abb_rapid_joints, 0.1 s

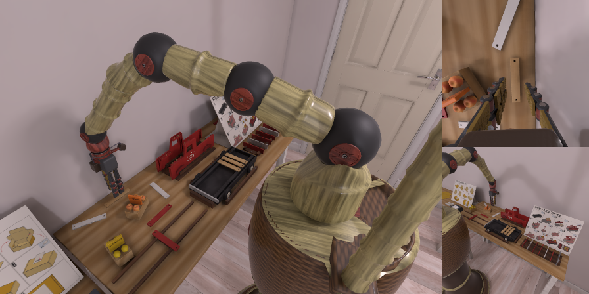R joints 3 71 -1 69 0 41 -77, 778 -43 61, 0 0 -100, 96 -29 0, 38. Torso joints 422. Base. Camera 156 475 799, 25 -76 -60, -95 -32 1
MoveAbsJ [3.3,70.8,-1.1,68.6,0.0,41.3,-76.6], vmax, fine, tool0;
g_MoveTo 37.7;
Set_torso [421.8];
Set_base [0.0,0.0,0.0];

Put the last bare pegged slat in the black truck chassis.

MoveAbsJ [3.3,71.3,-1.1,68.2,0.0,41.2,-76.6], vmax, fine, tool0;
Set_base [0.2,0.0,0.0];
